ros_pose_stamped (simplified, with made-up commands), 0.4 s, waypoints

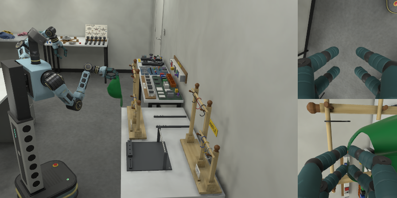R 568 -238 388, 73 -65 -22, -18 12 -98, 0, tips 18 -7 132, 19 7 132, -19 8 132, -19 -6 133. L 373 271 453, 34 -8 -94, -92 21 -34, 25, tips 18 21 131, 19 -21 131, -19 -21 131, -19 20 131. Base. Camera -550 -1792 1060, 63 66 -42, 74 -67 5
right_pose: {position: {x: 0.5678, y: -0.2381, z: 0.3877}, orientation: {x: -0.330, y: 0.706, z: -0.574, w: 0.251}}
right_gripper: {position: 0.0000}
right_thumb: {thumb_x: 0.0182, thumb_y: -0.0068, thumb_z: 0.1322}
right_index: {index_x: 0.0186, index_y: 0.0075, index_z: 0.1323}
right_middle: {middle_x: -0.0186, middle_y: 0.0078, middle_z: 0.1324}
right_ring: {ring_x: -0.0186, ring_y: -0.0064, ring_z: 0.1332}
left_pose: {position: {x: 0.3728, y: 0.2705, z: 0.4526}, orientation: {x: -0.615, y: 0.769, z: -0.137, w: 0.109}}
left_gripper: {position: 0.0252}
left_thumb: {thumb_x: 0.0185, thumb_y: 0.0205, thumb_z: 0.1309}
left_index: {index_x: 0.0186, index_y: -0.0209, index_z: 0.1313}
left_middle: {middle_x: -0.0186, middle_y: -0.0205, middle_z: 0.1308}
left_ring: {ring_x: -0.0186, ring_y: 0.0202, ring_z: 0.1307}
base: {forward: 0.0000, left: 0.0000, turn_left: 0.000}

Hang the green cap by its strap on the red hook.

right_pose: {position: {x: 0.6314, y: -0.2394, z: 0.3733}, orientation: {x: -0.350, y: 0.681, z: -0.575, w: 0.289}}
right_thumb: {thumb_x: 0.0185, thumb_y: 0.0131, thumb_z: 0.1213}
right_index: {index_x: 0.0186, index_y: -0.0202, index_z: 0.1155}
right_middle: {middle_x: -0.0186, middle_y: -0.0211, middle_z: 0.1158}
right_ring: {ring_x: -0.0186, ring_y: 0.0235, ring_z: 0.1151}
left_pose: {position: {x: 0.3728, y: 0.2706, z: 0.4526}, orientation: {x: -0.615, y: 0.769, z: -0.136, w: 0.109}}
left_gripper: {position: 0.0256}
left_thumb: {thumb_x: 0.0185, thumb_y: 0.0203, thumb_z: 0.1310}
left_index: {index_x: 0.0186, index_y: -0.0210, index_z: 0.1312}
left_middle: {middle_x: -0.0186, middle_y: -0.0207, middle_z: 0.1308}
left_ring: {ring_x: -0.0186, ring_y: 0.0200, ring_z: 0.1307}
base: {forward: 0.0001, left: -0.0003, turn_left: 0.000}
